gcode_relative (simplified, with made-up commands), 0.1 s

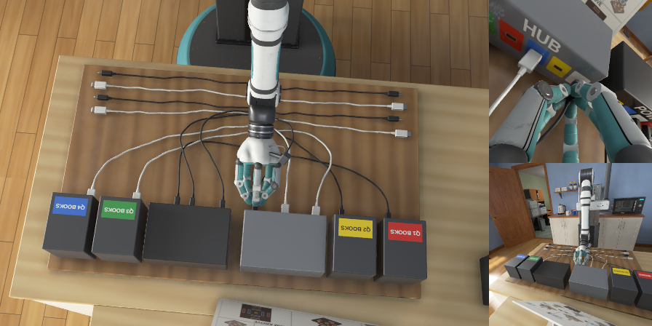R 715 35 58, 87 0 -50, -16 -95 -27, 11, tips 0 -12 147, 11 -3 147, 7 11 147, -9 12 146, -14 -4 147. Base. Camera 1075 31 1412, -31 -2 -95, -7 100 0

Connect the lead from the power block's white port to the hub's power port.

G91 G1 X0.0 Y0.0 Z0.0 A0.0 B0.0 C0.0 S6.4
M100 (thumb) 0.0 1.0 -0.4
M100 (middle) -0.5 -1.0 -0.5
